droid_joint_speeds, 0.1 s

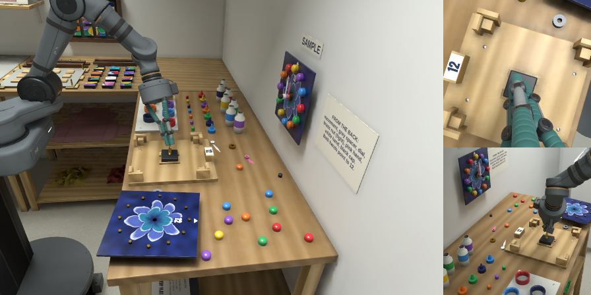R joints -51 51 21 112 -55 46 50, 561 -11 73, 24 -44 -87, -53 -81 26, 4. Torso joints 643. Camera 551 -884 591, 18 83 -52, 98 -17 6

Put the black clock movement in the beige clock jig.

[-0.11, 0.07, 0.02, 0.09, -0.23, -0.07, 0.31, 0.99, 0.000]
